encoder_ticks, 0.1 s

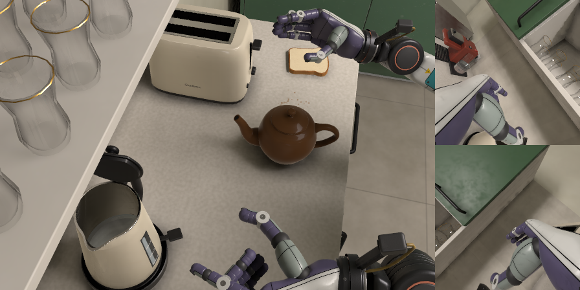R joints -9 10 7 126 -134 18 -127, 491 -189 1279, 67 74 10, 71 -67 21, 75, tips 15 2 122, 21 93 122, 4 93 123, -12 93 120, -28 93 103. L joints 2 38 -5 136 -9 -57 141, 515 263 1331, 88 -47 1, -47 -87 15, 44, tips 15 -4 122, 15 -91 122, 7 -36 87, -9 -31 78, -18 -32 71. Torso joints 643. Camera 462 499 1846, 15 -58 -80, -97 -25 0
1943,2160,2122,3484,522,2252,606,75,15,2,122,21,93,122,4,93,123,-12,93,120,-28,93,103,2073,2483,1990,3600,1947,1396,3656,44,15,-4,122,15,-91,122,7,-36,87,-9,-31,78,-18,-32,71,643

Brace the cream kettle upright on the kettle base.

1995,2131,2085,3407,482,2264,585,64,15,3,122,21,91,123,4,91,123,-12,92,120,-28,94,103,2153,2506,1908,3563,1951,1354,3594,31,15,-14,122,15,-80,123,6,-36,88,-9,-32,78,-18,-32,71,643
